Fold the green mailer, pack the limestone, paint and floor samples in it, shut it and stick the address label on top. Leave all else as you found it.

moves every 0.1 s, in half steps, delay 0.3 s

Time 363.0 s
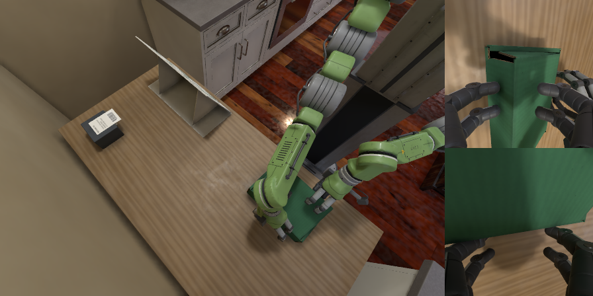C566 R550690261523594475565466432076t518454647i518546647m482546646r482454646e573611342 L583674280470592473434460437047t519531630i518467631m482466631r482531630e674628323

Lm500506499
Li500503500
Li500503500
Lm500506498
Lm500506498
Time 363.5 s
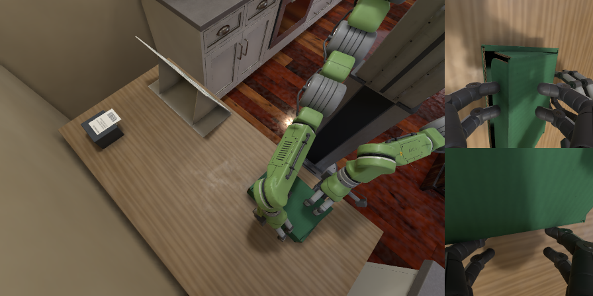C566 R550690261523594475565466432076t518454647i518546647m482546646r482454646e573611342 L582674279470592473434460437047t519531630i518468631m482467631r482531630e672628322

L498500499500500500500
L498504499505500496500i500502500
L498510499510498489500
L500514500511498488500
L502514501510500489500m500504500
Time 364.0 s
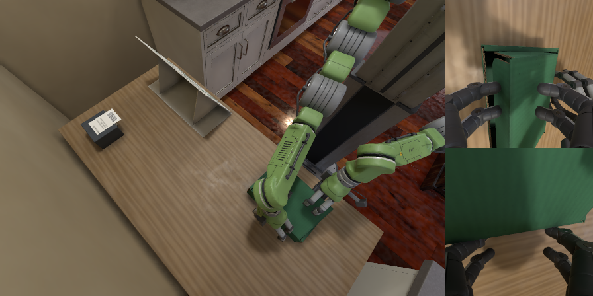C566 R550690261523594474565466432076t518454647i518546647m482546646r482454646e573611342 L582675279471592473433461437045t519531630i518469631m482469630r482531630e672628322

L505514503506500492500
R503502504t500501499 L506514505505498496500m500503500
R500494500 L510516507t500500501i500501500
R495480497 L510516507i500500499
R480450494 L510516507501500498500m500504499
